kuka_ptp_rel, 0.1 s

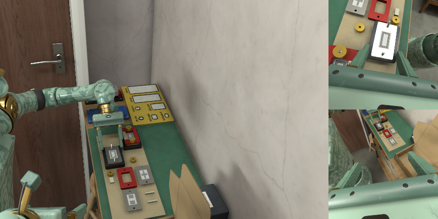R joints 76 54 0 123 -99 124 -54, 367 -223 341, 19 78 -59, 98 -12 17, 110. L joints 16 61 7 110 -109 103 -89, 445 329 41, 15 -68 -72, -98 -22 0, 62. Torso joints 221. Base. Camera 530 -745 970, 8 81 -58, 100 -5 6

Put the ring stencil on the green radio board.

R: PTP_REL {A1 0.06, A2 -0.05, A3 -0.10, A4 0.00, A5 -0.05, A6 -0.02, A7 0.04}
L: PTP_REL {A1 -0.28, A2 -0.06, A3 0.25, A4 0.01, A5 0.04, A6 -0.14, A7 -0.14}
L: GRIP(62.0)
